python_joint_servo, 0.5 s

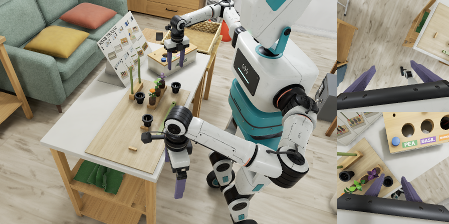R joints 91 99 -93 122 -92 88 -80, 302 -452 947, 0 0 -100, -97 -23 0, 61. L joints 106 51 -90 84 -82 103 -146, 504 327 1088, 0 0 -100, 0 -100 0, 128. Torso joints 393. Base. Camera 660 810 1874, -18 -69 -70, -98 22 4
right.servo_j([1.584, 1.735, -1.627, 2.137, -1.599, 1.540, -1.400])
right.gripper.move(0.061)
left.servo_j([1.843, 0.899, -1.565, 1.467, -1.423, 1.805, -2.554])
left.gripper.move(0.128)
torso.move(0.393)
base.move(0.000, 0.000, 0.000)

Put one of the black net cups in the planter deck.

right.servo_j([1.632, 1.361, -1.648, 2.086, -1.564, 1.550, -1.103])
right.gripper.move(0.074)
left.servo_j([1.844, 0.899, -1.566, 1.466, -1.421, 1.805, -2.555])
